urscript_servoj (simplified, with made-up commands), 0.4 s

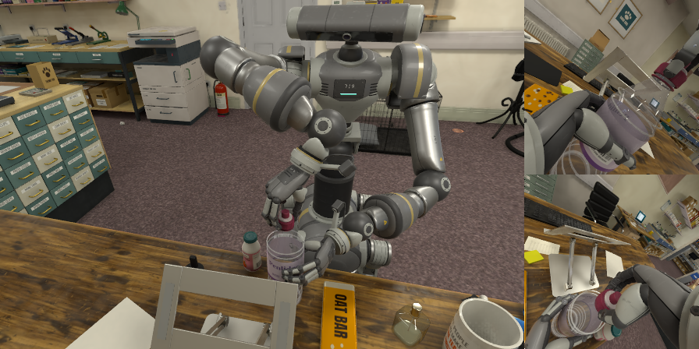R joints 131 27 -121 98 -102 88 -57, 648 -153 244, 1 0 -100, 57 -82 0, 28, tips 12 19 104, 20 58 105, 6 59 104, -8 34 49, -18 34 44. L joints 51 13 -56 85 13 -13 108, 650 -150 132, 10 -99 -14, -100 -10 0, 74, tips 13 8 104, 18 -79 106, 3 -79 106, -10 -79 102, -23 -76 91. Torso joints 216. Camera 1120 -116 650, -84 -15 -53, -15 99 -4
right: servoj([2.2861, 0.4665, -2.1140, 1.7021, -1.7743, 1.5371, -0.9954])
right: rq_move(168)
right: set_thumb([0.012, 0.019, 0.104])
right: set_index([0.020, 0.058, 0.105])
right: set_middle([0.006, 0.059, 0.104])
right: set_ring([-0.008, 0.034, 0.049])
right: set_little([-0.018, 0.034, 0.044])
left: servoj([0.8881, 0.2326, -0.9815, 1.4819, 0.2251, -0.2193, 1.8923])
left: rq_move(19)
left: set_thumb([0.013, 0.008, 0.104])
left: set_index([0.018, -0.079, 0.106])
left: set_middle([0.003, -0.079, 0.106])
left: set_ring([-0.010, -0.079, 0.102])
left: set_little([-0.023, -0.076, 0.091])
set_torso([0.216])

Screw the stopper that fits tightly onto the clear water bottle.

right: servoj([2.1805, 0.3073, -2.0718, 1.3336, -1.4708, 1.8405, -0.5348])
right: rq_move(218)
right: set_thumb([0.019, 0.057, 0.086])
right: set_index([0.017, 0.039, 0.098])
right: set_middle([0.005, 0.040, 0.096])
right: set_ring([-0.008, 0.035, 0.048])
right: set_little([-0.018, 0.035, 0.043])
left: servoj([0.8894, 0.2320, -0.9812, 1.4821, 0.2262, -0.2211, 1.8928])
left: rq_move(67)
left: set_thumb([0.011, -0.002, 0.106])
left: set_index([0.017, -0.077, 0.107])
left: set_middle([0.003, -0.072, 0.105])
left: set_ring([-0.010, -0.075, 0.102])
left: set_little([-0.023, -0.076, 0.092])
